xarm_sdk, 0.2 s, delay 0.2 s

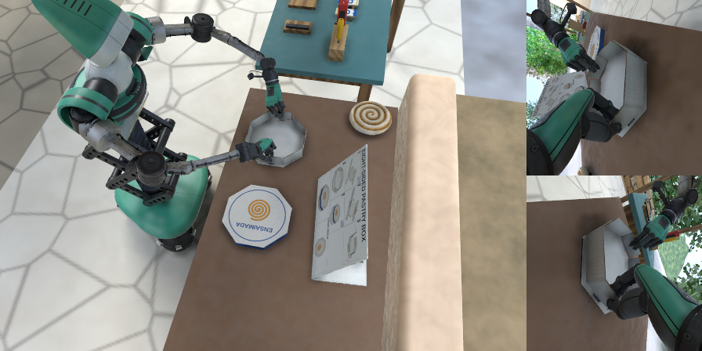R 650 -60 48, 47 5 -88, -10 100 0, 0, tips 15 39 124, 24 53 126, 6 51 123, -10 43 56, -22 42 51. L 651 182 48, 48 -4 -88, 7 100 0, 0, tips 15 -40 124, 24 -53 126, 6 -53 124, -11 -43 56, -22 -42 50. Base. Camera 869 -960 1405, -14 51 -85, 98 20 -5
right.set_servo_cartesian([650.1, -59.9, 48.2, -180.0, 28.4, -174.5])
right.set_gripper_position(0)
right.move_thumb(14.8, 38.5, 123.7)
right.move_index(23.9, 52.6, 125.6)
right.move_middle(6.2, 51.5, 123.3)
right.move_ring(-10.0, 43.3, 55.5)
right.move_little(-21.9, 42.1, 50.6)
left.set_servo_cartesian([651.1, 182.4, 48.2, -179.8, 28.5, 175.8])
left.set_gripper_position(0)
left.move_thumb(14.7, -40.0, 124.1)
left.move_index(23.9, -53.4, 126.0)
left.move_middle(5.7, -53.1, 124.2)
left.move_ring(-10.5, -42.5, 55.8)
left.move_little(-22.0, -41.7, 50.5)
base.move(0.0, 0.0, 0.0)

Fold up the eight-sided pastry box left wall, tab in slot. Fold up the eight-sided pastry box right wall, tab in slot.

right.set_servo_cartesian([651.0, -60.5, 41.1, -180.3, 25.6, -173.9])
right.move_thumb(15.1, 49.5, 119.8)
right.move_index(21.8, 44.4, 122.3)
right.move_middle(5.8, 47.5, 120.9)
right.move_ring(-10.2, 43.5, 55.4)
right.move_little(-21.5, 42.1, 50.5)
left.set_servo_cartesian([655.3, 180.3, 41.6, -180.0, 25.5, 176.0])
left.move_thumb(17.0, -54.4, 118.7)
left.move_index(21.9, -44.5, 122.8)
left.move_middle(5.5, -47.8, 121.4)
left.move_ring(-10.7, -42.8, 55.6)
left.move_little(-21.2, -40.9, 51.2)
base.move(-0.2, 0.1, 0.0)
